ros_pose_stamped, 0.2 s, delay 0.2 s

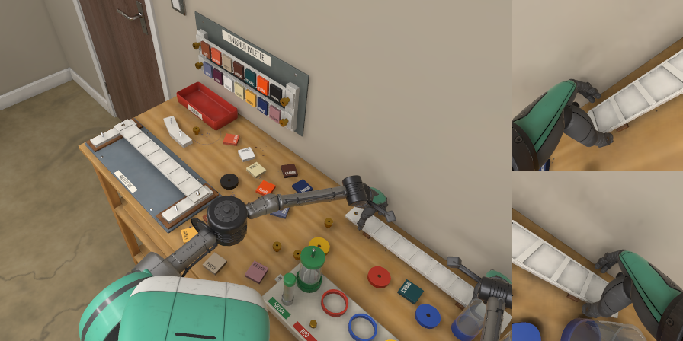R 768 -255 40, 0 1 -100, 100 0 0, 71, tips 15 4 125, 24 90 126, 6 90 125, -10 41 66, -21 39 59. L 768 86 40, 0 0 -100, -100 0 0, 71, tips 15 -4 125, 24 -90 126, 7 -90 125, -10 -41 65, -21 -39 59. Base. Camera 27 -235 1042, 46 51 -73, 74 -68 -1
right_pose: {position: {x: 0.7681, y: -0.2553, z: 0.0405}, orientation: {x: -0.705, y: -0.709, z: -0.004, w: 0.003}}
right_gripper: {position: 0.0713}
right_thumb: {thumb_x: 0.0152, thumb_y: 0.0037, thumb_z: 0.1245}
right_index: {index_x: 0.0240, index_y: 0.0902, index_z: 0.1255}
right_middle: {middle_x: 0.0063, middle_y: 0.0898, middle_z: 0.1250}
right_ring: {ring_x: -0.0097, ring_y: 0.0406, ring_z: 0.0658}
right_little: {little_x: -0.0214, little_y: 0.0393, little_z: 0.0592}
left_pose: {position: {x: 0.7679, y: 0.0863, z: 0.0404}, orientation: {x: 0.709, y: -0.706, z: -0.001, w: 0.001}}
left_gripper: {position: 0.0713}
left_thumb: {thumb_x: 0.0153, thumb_y: -0.0036, thumb_z: 0.1246}
left_index: {index_x: 0.0240, index_y: -0.0902, index_z: 0.1258}
left_middle: {middle_x: 0.0066, middle_y: -0.0896, middle_z: 0.1253}
left_ring: {ring_x: -0.0102, ring_y: -0.0406, ring_z: 0.0655}
left_little: {little_x: -0.0212, little_y: -0.0394, little_z: 0.0592}
base: {forward: 0.0000, left: 0.0000, turn_left: 0.000}

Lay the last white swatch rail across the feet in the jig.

right_pose: {position: {x: 0.7684, y: -0.2555, z: 0.0273}, orientation: {x: -0.706, y: -0.709, z: -0.004, w: 0.003}}
right_gripper: {position: 0.0541}
right_thumb: {thumb_x: 0.0153, thumb_y: 0.0152, thumb_z: 0.1246}
right_index: {index_x: 0.0230, index_y: 0.0833, index_z: 0.1256}
right_middle: {middle_x: 0.0063, middle_y: 0.0818, middle_z: 0.1250}
right_ring: {ring_x: -0.0097, ring_y: 0.0406, ring_z: 0.0648}
right_little: {little_x: -0.0212, little_y: 0.0393, little_z: 0.0589}
left_pose: {position: {x: 0.7680, y: 0.0869, z: 0.0272}, orientation: {x: 0.709, y: -0.705, z: -0.001, w: 0.001}}
left_gripper: {position: 0.0500}
left_thumb: {thumb_x: 0.0153, thumb_y: -0.0149, thumb_z: 0.1246}
left_index: {index_x: 0.0240, index_y: -0.0784, index_z: 0.1258}
left_middle: {middle_x: 0.0066, middle_y: -0.0813, middle_z: 0.1253}
left_ring: {ring_x: -0.0103, ring_y: -0.0406, ring_z: 0.0652}
left_little: {little_x: -0.0215, little_y: -0.0395, little_z: 0.0585}
base: {forward: 0.0000, left: 0.0001, turn_left: 0.000}
